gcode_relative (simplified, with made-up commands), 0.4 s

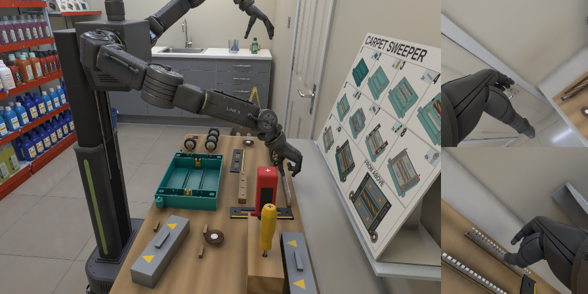R 681 -302 77, 0 0 -100, 100 1 0, 10, tips 12 24 105, 12 55 105, 6 37 62, -8 34 55, -18 32 50. L 572 147 438, 0 0 -100, -100 0 0, 81, tips 13 10 103, 18 -89 104, 3 -90 105, -11 -90 102, -24 -88 86. Base. Camera 537 -1093 548, -8 89 -44, 100 10 1

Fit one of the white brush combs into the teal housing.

T1 G91 G1 X0.0 Y0.0 Z0.0 A0.0 B0.0 C0.0 S78.5
T1 M100 (thumb) 0.8 -33.0 -1.1
T1 M100 (index) 5.6 32.9 -1.1
T1 M100 (middle) -0.7 47.1 43.8
